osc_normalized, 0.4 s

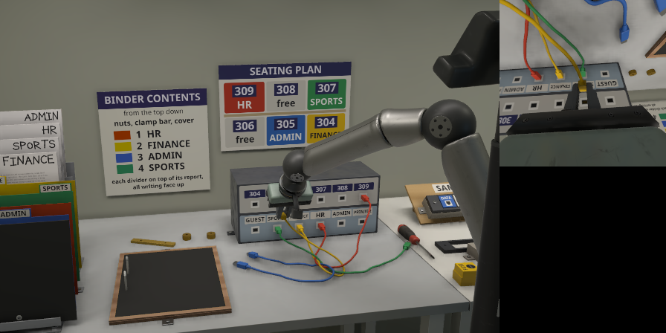R 573 342 111, 63 3 -77, -4 100 0, 14. Camera -736 636 625, 95 -15 -27, -16 -99 -1

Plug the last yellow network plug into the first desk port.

[0.074, 0.354, 0.099, 0.000, -0.002, -0.056, 1.00]
